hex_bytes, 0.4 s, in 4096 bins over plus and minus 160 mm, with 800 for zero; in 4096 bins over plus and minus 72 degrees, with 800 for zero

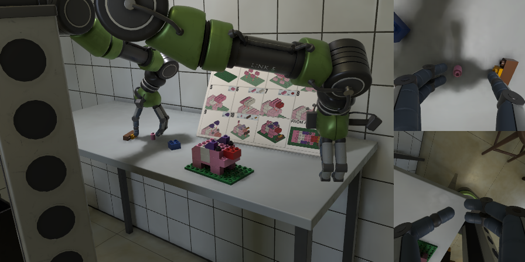R 243 322 654, 0 100 1, -16 1 -99, 14, tips 0 -16 129, 12 15 130, -12 15 130. L -173 368 1154, 2 100 0, -95 2 32, 70, tips 0 59 151, 12 -28 145, -12 -29 145. Base. Camera 1138, -2 31 95, 100 6 0

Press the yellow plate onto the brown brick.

800800800800800800E4C80080080080080080080080080080080080080080080074D8007D880280081A80080081A800800800800
